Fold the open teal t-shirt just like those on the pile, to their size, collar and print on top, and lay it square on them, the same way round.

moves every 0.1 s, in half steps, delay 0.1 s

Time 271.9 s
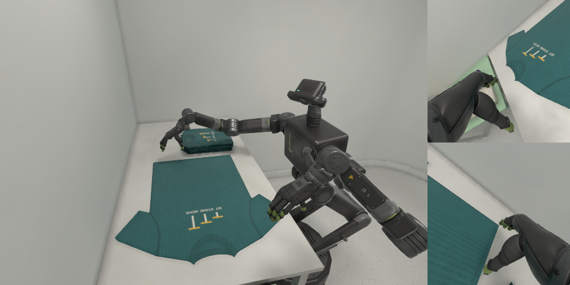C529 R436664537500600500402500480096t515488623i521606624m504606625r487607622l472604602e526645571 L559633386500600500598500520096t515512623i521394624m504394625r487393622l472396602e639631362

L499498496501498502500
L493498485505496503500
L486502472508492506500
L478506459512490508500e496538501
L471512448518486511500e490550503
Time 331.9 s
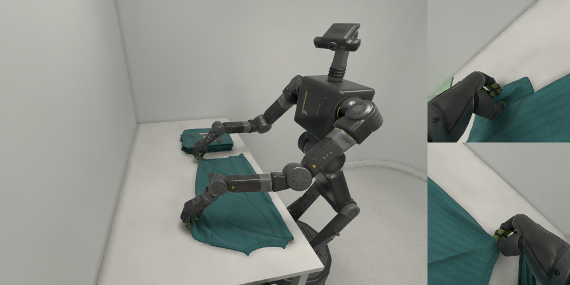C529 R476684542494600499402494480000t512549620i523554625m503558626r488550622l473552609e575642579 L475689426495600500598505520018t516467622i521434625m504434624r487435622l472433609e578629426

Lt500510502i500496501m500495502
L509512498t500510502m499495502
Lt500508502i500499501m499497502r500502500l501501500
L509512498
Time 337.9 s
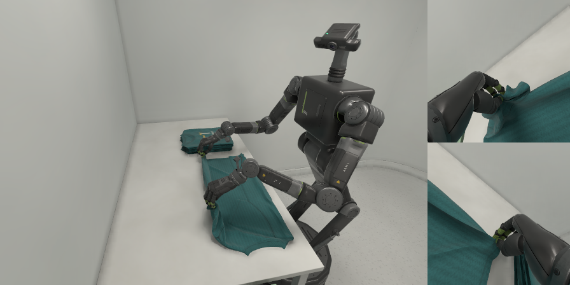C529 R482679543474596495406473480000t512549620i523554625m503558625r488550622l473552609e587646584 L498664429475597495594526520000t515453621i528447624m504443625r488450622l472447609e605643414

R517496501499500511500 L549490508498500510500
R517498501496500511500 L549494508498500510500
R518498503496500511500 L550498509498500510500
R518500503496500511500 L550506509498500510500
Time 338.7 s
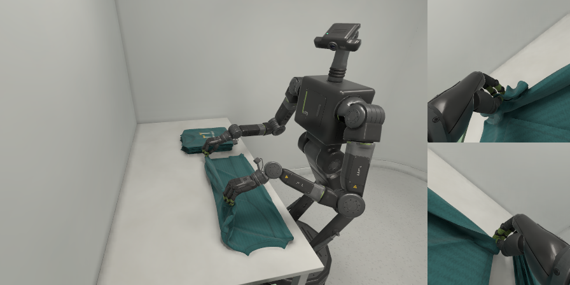C529 R488679544460591492411459481000t512549620i523554625m503558625r488550622l473552609e599649585 L516665432461592492590540518000t515453621i528447624m504442626r488450622l472447609e627649413

R515506503498500510500 L541528507498500510500
R515506503498500510500 L541530507498500510500
R515506503498502510500 L538530507498500510500
R513508502498502510500 L532530507498500510500
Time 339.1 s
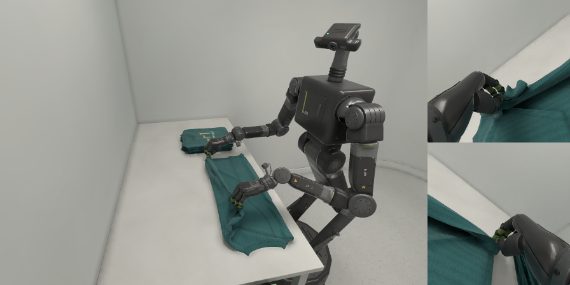C529 R491680544454588491414453482000t512549620i523554625m503558625r488550622l473552609e605650585 L524671434455589490587546518000t515452621i528447624m504442626r488450622l472447609e639651415

R513510502499500508500 L529532506499500508500
R510508502498500507500 L525532505498500507500
R508508501498500507500 L521528503500500506500
R506508500 L518526503500500506500
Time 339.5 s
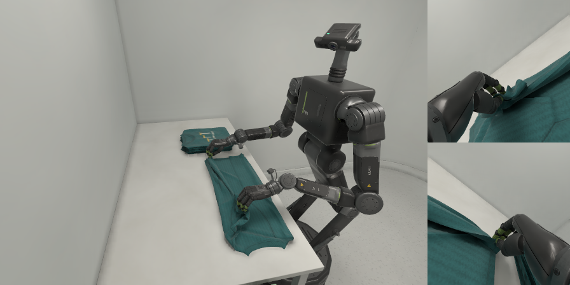C529 R493682545449585490417448483000t512549620i523554625m503558625r488550622l473552609e610651583 L530677435450586489584551517000t515452621i528447624m504442626r488450622l472447609e649652420

R506510500498500504500 L514524501498500504500
R504508502500500503500 L511522501498500504500
R503508500500500503500 L507518502
R503506500500500503500 L507516502500500503500
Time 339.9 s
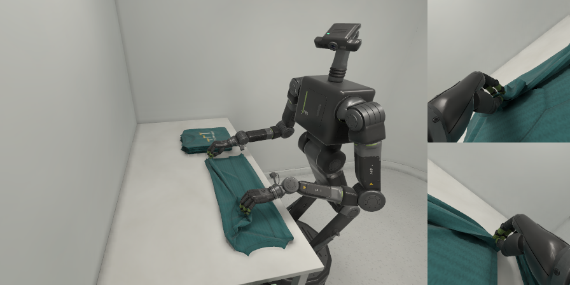C529 R494683545446584489418445483000t512549620i523554625m503558625r488550622l473552609e613652581 L533681436447584489582554517000t515452621i528447624m504442626r488450622l472447609e654652424

R502504499500500503500 L503512500
R500502500 L503506500
hold
hold
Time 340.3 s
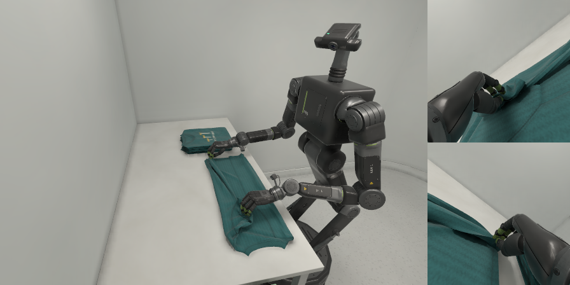C529 R495684545445583489419444483000t512549620i523554625m503558625r488550622l473552609e614652581 L534683436446584489582555517000t515452621i528447624m504442626r488450622l472447609e656652427

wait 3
R497500500 L496500498
L493500498
R496500498
hold
hold
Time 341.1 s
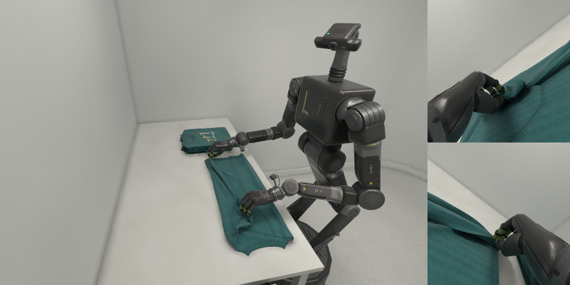C529 R494684545445583489419444483000t512549620i523554625m503558625r488550622l473552609e613652580 L533683436446584489582555517000t515452621i528447624m504442626r488450622l472447609e655652427

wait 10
R503500500
R507500502 L500500500
R513500502 L502500499
R515500503 L503500500
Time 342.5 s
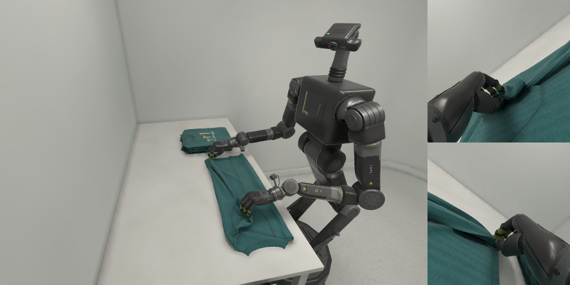C529 R495685545445583489419444483000t512549620i523554625m503558625r488550622l473552609e614652581 L533683436446584489582555517000t515452621i528447624m504442626r488450622l472447609e655652427

R517500504 L504500499
R517502504
R517502504 L502500499
R515500503 L502500499
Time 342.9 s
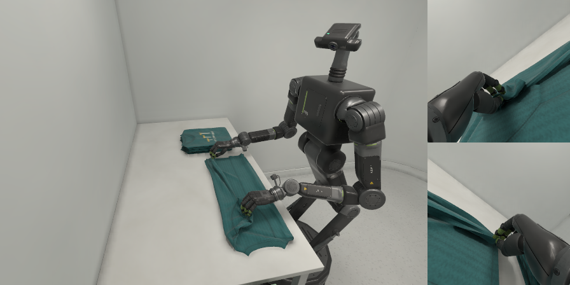C529 R498685546445583489419444483000t512549620i523554625m503558625r488550622l473552609e618652581 L534684436446584489582555517000t515452621i528446624m504442626r488450622l472447609e656652427

R513500502 L503502500
R510500502t508528483
R506500500
hold
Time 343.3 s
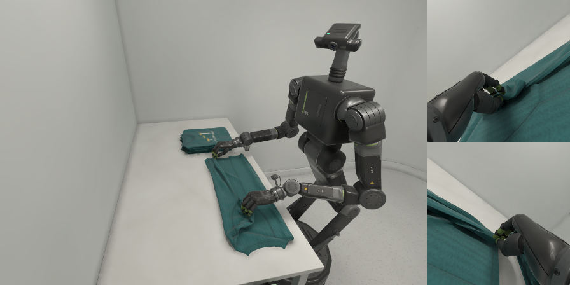C529 R501685547445583489419444483000t512549620i523554625m503558625r488550622l473552609e620651582 L534684436446584489582555517000t515452621i528446624m504442626r488450622l472447609e657652428

hold
hold
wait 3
R500498500500500494500t508527483 L502498499502500493500t505472483i491518492
R503498500501500489500t506517491i497485493m501491496r500502500l499502500 L506496500504500489500t503481490i492512495m500509496r500498500l500498500e490494461
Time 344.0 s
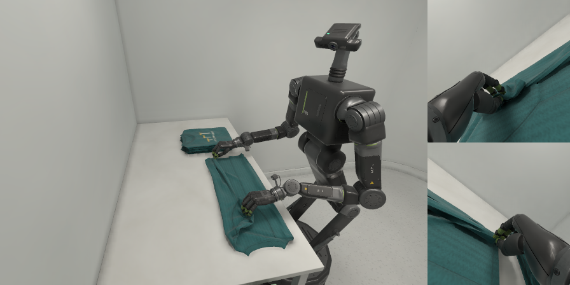C529 R502685547445583489419444483000t512549620i523554625m503558626r488550622l473552609e621651582 L534684436446584489582555517000t515452621i528446624m504442626r488450622l472447609e657652428

R504496502501500486500t504497500i498498498m501499498r500508500l499506500 L507496502504502486500t501501500i493502499m500501499r500492500l500494500
R506498500502500487500t503488504i499503500m501500500r500508500l500506500 L508498501502502487500t501511503i496498500m500500499
R506496500502500487500t504480504i499509500m501505499r500511500l500510500 L508498501502500487500t503518503i498491500m501495499r500492499l500492500
R507498499504500486500t504485504i499505500m501502500r500504500l500505500 L508498501502500487500t504513503i498496500m501499499r500497500l501496500
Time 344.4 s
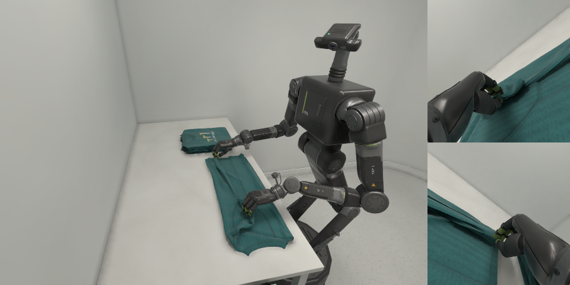C529 R503685547452587490415451483000t512545621i522556625m504559625r488556622l472557609e619650585 L536684436453588491586548517000t512457622i522444625m503441626r488443622l472443609e655651421

R506498500504500486500t501488501i500508500m500506500r500507500l500508500 L507498502504500486500t501511501i499492500m500494500r500494500l500492500
R506498500502500487500t499498500i500502500m500502500r500503500l500504500 L507498502504500486500t500503500i500497500m500498500l500495500
R503498500502500487500t499496499i500505500m500506500r500506500l500507500 L508498501502500487500t499505500i500493500m500493500r500492500l500492500
R504498499502500487500t499499500i500502500m500502500r500503500l500503500 L508496501502500487500t499501500i500498500m500497500r500497500l500497500
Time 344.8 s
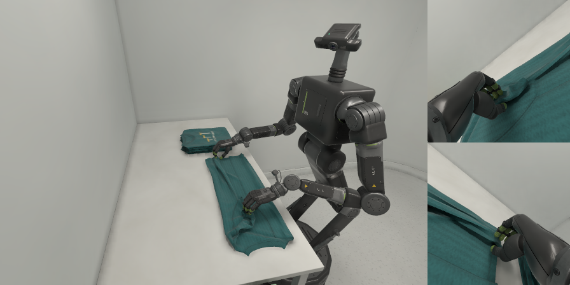C529 R505685548460591492411459482021t516528625i521564625m504564625r488564622l472566609e617649588 L538684437461592493590539519021t516472624i521436625m504436625r488437621l472434609e653650417

R506498500502500487500t500496500i500505500m500505500r500505500l500505500 L507496502502500487500t500505500i500494500m500494500r500494500l500494500
R506498500502500487500i500502500m500503500r500503500l501502500 L507498502502500487500t500502500i500498500m500498500r500498500l500498500
R504496502502500487500t500495500i500505500m500505500r500505500l501505500 L508500501502500487500t500506500i500495500m500494500r500494500l500494500
R504496502502500487500t500498500i500502500m500502500r500502500l500502500 L508498501502500487500t500502500i500498500m500498500r500498500l500498500
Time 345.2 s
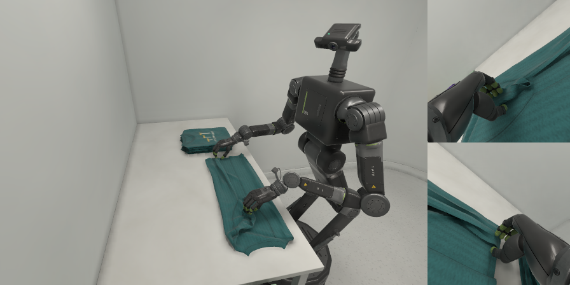C529 R507685548469595493407468481029t515525624i521569625m504569625r488570622l473571609e614648590 L541683437470595494593530519030t515475624i521430625m504431625r488430622l472428609e651649414

R506492500502500487500t500496500i500504500m500503500r500503500l500504500 L513494502502500487500t500504500i500496500m500496500r500496500l500496500
R507488499502500487500r500502500 L520492504502500487500i500498500
R511478501504500486500t500496500i500504500m500504500r500504500l500504500 L528486505502502487500t500504500i500497500m500497500r500496500l500496500
R513468502504500483500i500502500r500502500l500502500e473484523 L534478503503502485500r500498500l500498500
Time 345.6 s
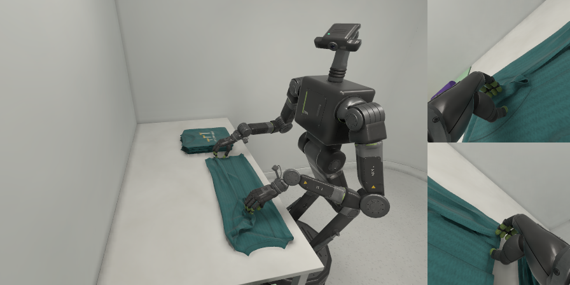C529 R508683548476597495405476481036t515521624i521573625m504572625r488573622l473575609e612647592 L544682438477597495595523520038t515479624i521427625m504427625r488426622l472424610e650649413

R514456501505498478500t500496500i500504500m500505500r500504500l500504500e463480527 L530464498504502480500t500504500i500496500m500497500r500497500l500497500
R514446498505494478500i500502500m500502500r500502500l500502500 L523452493504504480500t500502500i500498500
R513442494504490480500t500496500i500504500m500503500r500504500l500504500 L517444486504508480500t500503500i500497500m500497500r500497500l500497500
R514444488503488485500i500502500l500502500 L512440477503512485500
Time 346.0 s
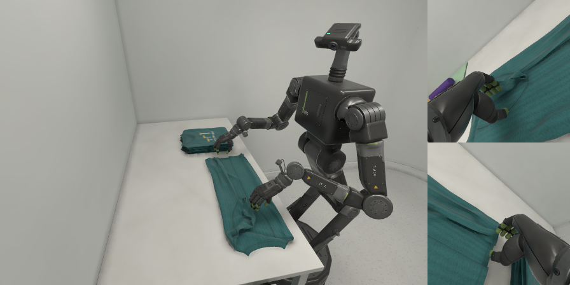C529 R512674548491600498403490478045t515517624i521577625m504577625r488577622l472579609e604643597 L551675438490600498598510518045t515483624i521423625m504423625r488423622l472420610e648646407

R517446483504486489500t500497500i500503500m500503500r500503500l500503500 L508440469501516489500t500503500i500497500m500497500r500497500l500497500
R520448477503484492500r500502500 L506444464501518492500
R522450470502480493500t500498500i500502500m500502500r500502500l500502500 L502448459502518493500t500502500i500498500m500498500r500498500
R524452464500480494500t500498500i500502500m500502500r500502500l500502500 L499452456500518494500t500502500i500498500m500498500r500498500l501499500
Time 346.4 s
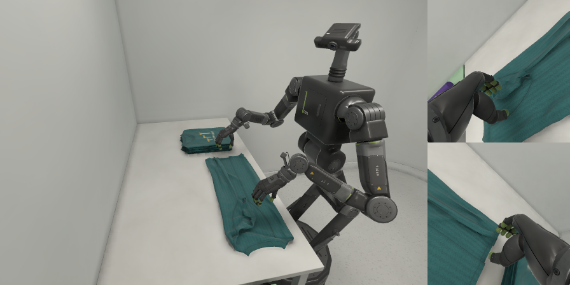C529 R515665546497600499405497470051t515514624i521580625m504580625r488580622l472582609e599641599 L553665433497600500600503508051t515486624i521420625m504420625r488420622l472417610e644642399

R527456458500480497500 L495456451500520497500
R527460458500480497500 L494460450500520497500l500499500
R526468459500482497500 L492468454500518497500
R521474463502484499500 L493474461502516499500
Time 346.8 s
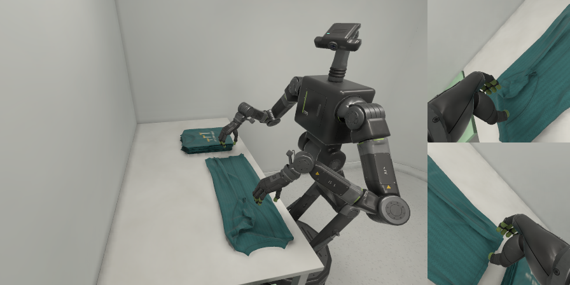C529 R521656538500600500410500457054t514512624i521581625m504582625r488582622l472584609e593639599 L552656423500600500600500495054t514487624i521419625m504418625r487418622l473416610e642633388

R518482469500488500500 L494482468500512500500
R513486478500490500500 L495488475500508500500
R508492488 L497492487500504500500
L497496497
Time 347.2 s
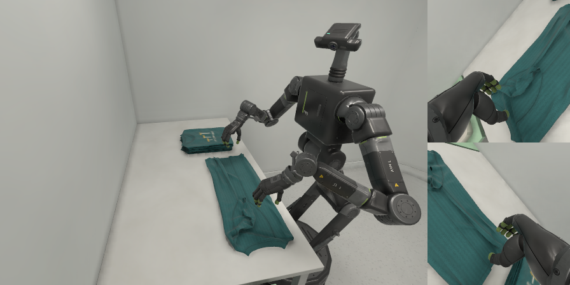C529 R525652531500600500414500449054t514512624i521581625m504582625r488582622l472584609e590639598 L551652416501600500599499486054t514488624i521418625m504418625r487418622l472416610e643628383

hold
hold
R498500501
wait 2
L501500502
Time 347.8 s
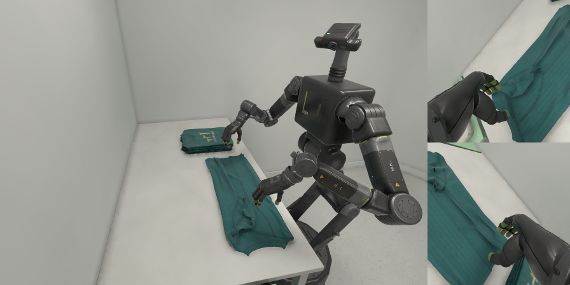C529 R525652531500600500415500448054t514512624i521581625m504582625r488582622l472584609e589639597 L551652416501600500599499485054t514488624i521418625m504418625r487418622l472416610e643627382

hold
hold
hold
L491504511499496498500t501503500i500498500m500498500r500498500l500498500
L480510520499492496500i500497500r500497500l500497500
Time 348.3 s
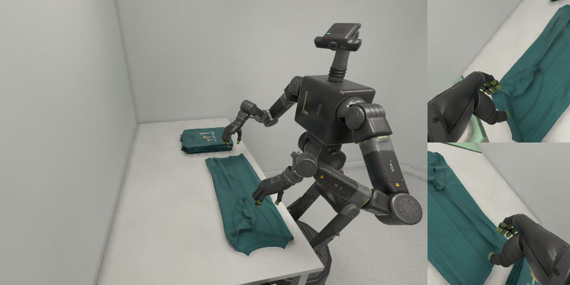C529 R525652531500600500415500448054t514512624i521581625m504582625r488582622l472584609e589639597 L551652416501600500599499485054t514488624i521418625m504418625r487418622l472416610e643627382

L468518533500486494500t500507500i500494500m500494500r500494500l501497500
L459524541499482493500t500502500i500498500m500498500r500498500
L457532545499482493500t500506500i500494500m500493500r500494500l500495499
L457538545498480491500t500502500i500498500m500497500r500498500l500497499
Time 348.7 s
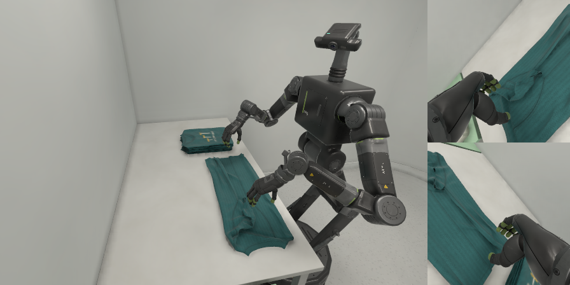C529 R525652531500600500415500448054t514512624i521581625m504582625r488582622l472584609e589639597 L546655422504600500600496494064t515493624i521414625m504414625r487413622l473412610e634633388

L461544544499480490500t500507500i500493500m500493500r500493500l500494498
L466546543501480492500
L470550539501480492500
L475554535501482492500
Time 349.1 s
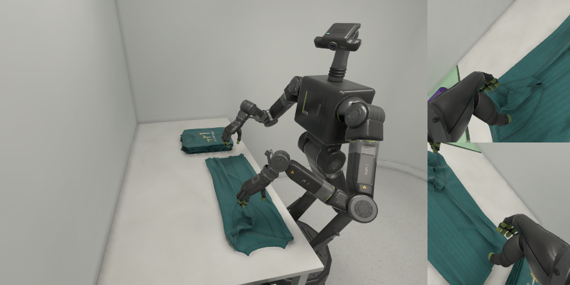C529 R525652531500600500415501448054t514512624i521581625m504582625r488582622l472584609e589639597 L538664430511599501599489507077t515499625i521407625m504407625r487407622l473407608e623640398

L478556530501484492500t500501500
L484558524502488493500
L496550517
L509536508500498500500
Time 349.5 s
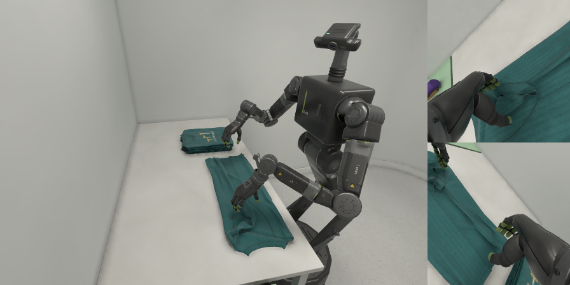C529 R525652531500600500415500448054t514512624i521581625m504582625r488582622l472584609e589639597 L533677437517598504597482519080t515501625i521406625m504406625r487406622l473406607e618645408

L521520506
L530506504
L534500505500500500500
L535500504
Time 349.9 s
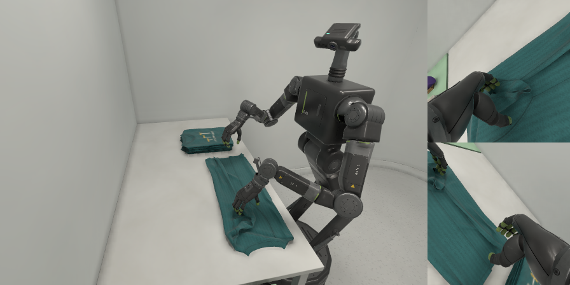C529 R525652531500600500415500448054t514512624i521581625m504582625r488582622l472584609e589639597 L538681439517599503597483519080t515501625i521406625m504406625r487406622l473406607e623646408

L535500504
L534500505
L534500505
L534502505
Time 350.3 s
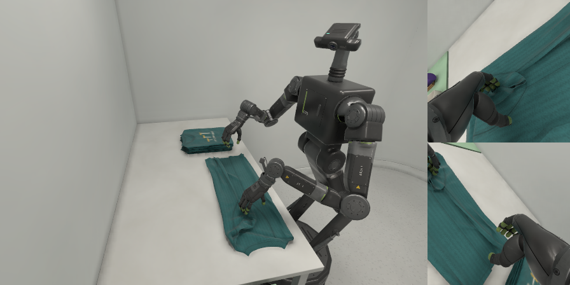C529 R525652531500600500415500448054t514512624i521581625m504582625r488582622l472584609e589639597 L544681439517599503597483519080t515501625i521406625m504406625r487406622l473406607e628646407

L534502505
L534502505
L534502505
L532502504
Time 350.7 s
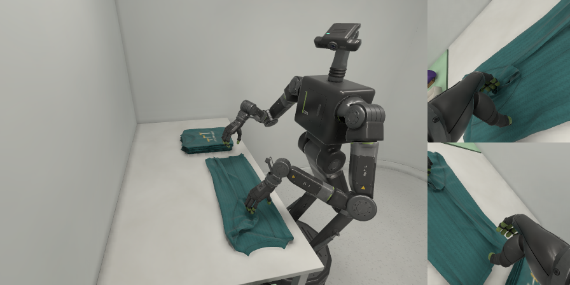C529 R525652531500600500415500448054t514512624i521581625m504582625r488582622l472584609e589639597 L550681441517599503597483519080t515501625i521406625m504406625r487406622l473406607e633647406

L534502505
L532502504
L534502505
L534502505
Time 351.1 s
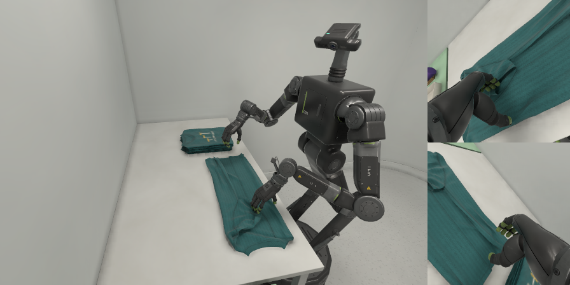C529 R525652531500600500415500448054t514512624i521581625m504582625r488582622l472584609e589639597 L557682442517599503597483519080t515501625i521406625m504406625r487406622l473406607e639646405

L534500505
L532500504
L532500504
L534500505
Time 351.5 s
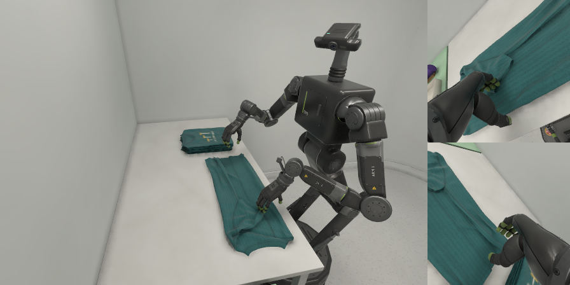C529 R525652531500600500415500448054t514512624i521581625m504582625r488582622l472584609e589639597 L565682443517599503597483519080t515501625i521406625m504406625r487406622l473406607e647645404

L534500505
L531500505
hold
L506500500
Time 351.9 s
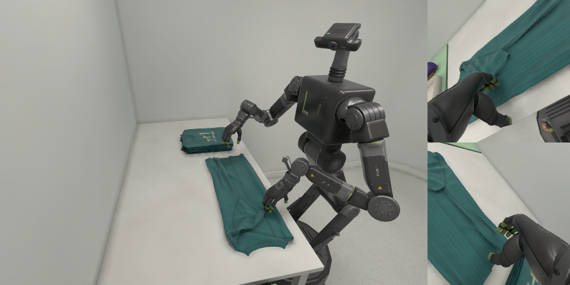C529 R525652531500600500415500448054t514512624i521581625m504582625r488582622l472584609e589639597 L571682444517599503597483519080t515501625i521406625m504406625r487406622l473406607e651644404

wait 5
L499498498
hold
hold
hold
R503500492500496500500l500499500 L497490497498504501500e494494487
